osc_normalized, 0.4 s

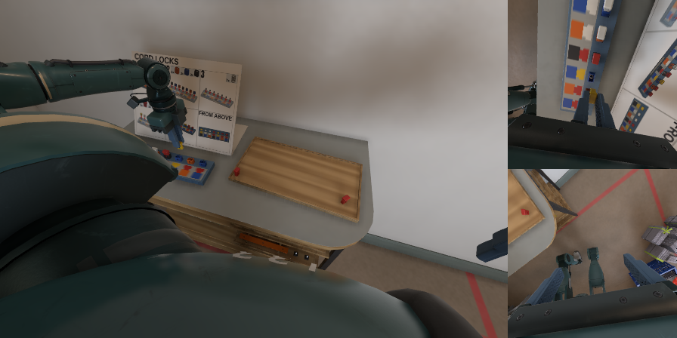R 343 -176 1032, 0 0 -100, 0 -100 0, 110. L 313 546 871, 0 -1 -100, 92 38 0, 13. Base. Head 40 48. Camera 90 50 1281, 52 43 -74, 64 -77 0

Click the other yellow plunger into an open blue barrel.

[0.000, 0.000, 0.000, 0.000, 0.000, 0.000, -1.00, -0.058, 0.065, -0.119, -0.007, -0.010, 0.019, 1.00, 0.000, 0.000, 0.000, 0.000, 0.000]
